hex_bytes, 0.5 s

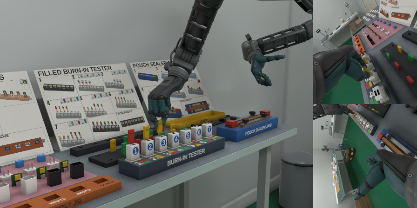R 451 134 1482, 58 -2 -81, -59 68 -44, 96, tips 15 -12 123, 21 106 124, 4 106 125, -13 107 122. L 10 262 1128, -2 100 -2, 69 3 72, 4, tips 16 -34 124, 16 -62 125, 7 -45 62, -10 -43 56. Base. Camera 391, 0 18 98, 100 0 0

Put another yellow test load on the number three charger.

8008008008008008000008008008008008008008008008008008008007F57FE82E7EC814800FFF800800800800800800800800800800800800800800800
